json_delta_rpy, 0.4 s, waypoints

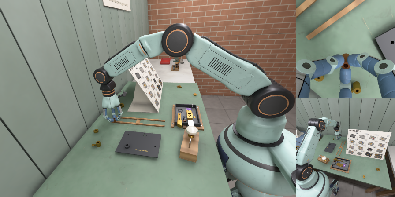R 612 -32 82, 0 0 -100, -45 89 0, 8, tips 0 -11 146, 10 6 146, -12 7 146. Base. Camera 290 495 524, 20 -85 -49, -98 -20 -6

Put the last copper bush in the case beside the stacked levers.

{"arm": {"position": {"x": -129.7, "y": -74.4, "z": 17.8}, "rotation": {"roll": 0.1, "pitch": -0.2, "yaw": -22.3}, "grip": 0.00, "thumb": {"thumb_x": 0.0, "thumb_y": 7.0, "thumb_z": -3.6}, "index": {"index_x": -10.0, "index_y": -4.0, "index_z": -5.0}, "middle": {"middle_x": 9.6, "middle_y": -5.5, "middle_z": -5.5}}, "base": {"forward": -0.1, "left": -0.1, "turn_left": 0.0}}
